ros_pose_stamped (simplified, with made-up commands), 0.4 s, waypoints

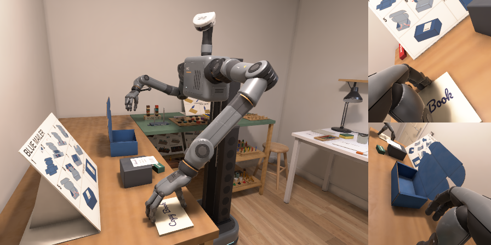R 405 -346 173, 11 14 -98, 70 69 18, 50, tips 17 14 123, 27 80 125, 6 80 124, -13 40 67. L 505 532 18, 0 1 -100, -100 5 0, 96, tips 16 13 122, 29 -101 125, 6 -103 125, -17 -101 121. Base. Camera 728 1056 452, -45 -86 -25, -89 45 4
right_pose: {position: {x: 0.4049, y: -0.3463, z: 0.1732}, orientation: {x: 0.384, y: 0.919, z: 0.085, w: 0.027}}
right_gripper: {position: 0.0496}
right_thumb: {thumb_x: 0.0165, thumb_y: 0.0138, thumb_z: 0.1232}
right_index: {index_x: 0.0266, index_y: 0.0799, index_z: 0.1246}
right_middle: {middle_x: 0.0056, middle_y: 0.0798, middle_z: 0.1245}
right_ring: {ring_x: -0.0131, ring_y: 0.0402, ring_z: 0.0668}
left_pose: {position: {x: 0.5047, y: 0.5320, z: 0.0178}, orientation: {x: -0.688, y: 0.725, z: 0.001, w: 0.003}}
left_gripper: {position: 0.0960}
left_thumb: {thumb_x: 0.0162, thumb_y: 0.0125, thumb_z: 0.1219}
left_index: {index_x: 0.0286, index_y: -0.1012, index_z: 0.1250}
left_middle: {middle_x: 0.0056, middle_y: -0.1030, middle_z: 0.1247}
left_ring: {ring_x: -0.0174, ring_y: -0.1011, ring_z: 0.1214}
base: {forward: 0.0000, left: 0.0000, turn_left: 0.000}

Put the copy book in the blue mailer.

right_pose: {position: {x: 0.4044, y: -0.3459, z: 0.1727}, orientation: {x: 0.382, y: 0.920, z: 0.085, w: 0.027}}
right_thumb: {thumb_x: 0.0166, thumb_y: 0.0137, thumb_z: 0.1232}
right_index: {index_x: 0.0269, index_y: 0.0800, index_z: 0.1247}
right_middle: {middle_x: 0.0056, middle_y: 0.0797, middle_z: 0.1244}
right_ring: {ring_x: -0.0131, ring_y: 0.0399, ring_z: 0.0673}
left_pose: {position: {x: 0.4732, y: 0.5143, z: 0.0128}, orientation: {x: -0.749, y: 0.663, z: 0.003, w: 0.003}}
left_gripper: {position: 0.0818}
left_thumb: {thumb_x: 0.0168, thumb_y: 0.0029, thumb_z: 0.1248}
left_index: {index_x: 0.0279, index_y: -0.0973, index_z: 0.1259}
left_middle: {middle_x: 0.0056, middle_y: -0.1016, middle_z: 0.1251}
left_ring: {ring_x: -0.0177, ring_y: -0.1013, ring_z: 0.1212}
base: {forward: 0.0002, left: 0.0000, turn_left: -0.001}
